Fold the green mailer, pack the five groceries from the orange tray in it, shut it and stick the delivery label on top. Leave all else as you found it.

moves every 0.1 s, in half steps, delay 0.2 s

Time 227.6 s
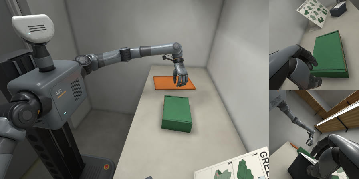C532 R490641290527560575520420556027t517525624i525568624m506568624r486568621e399611272 L569620458493600498470500595031t517477623i526430625m506430625r485430621e480577487

Rt500505500i500496500m500495500r501494500
Rt500504500i500496500m500495500r501494500
Rt500504500i500496500m500495500r501494500
Rt500504500i500496500m500495500r501494500
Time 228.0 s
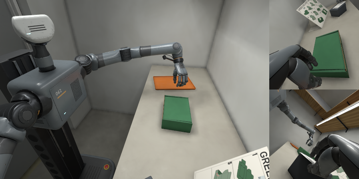C532 R490641290527560575520420556017t517531624i525564624m506563624r486562621e399611272 L569620458493600498470500595031t517477623i526430625m506430625r485430621e480577487

Rt500505500i500496500m500495500r501494500
Rt500505500i500496500m500495500
Rt500505500i500496500m500495500
Rt500500499i500495500m500500499r500498499
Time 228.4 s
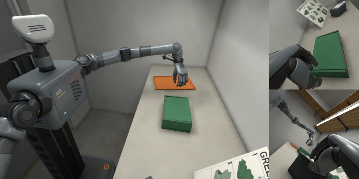C532 R490641290527560575520420556006t517536624i525559624m506557625r487555621e399611272 L569620458493600498470500595031t517477623i526430625m506430625r485430621e480577487

Rt500502499i500499500m500498499
Rt500506498i500498499m500497499r500497499
Rt501511497i500497498m500496499r500498499
Rt501512496i500495498m500496498
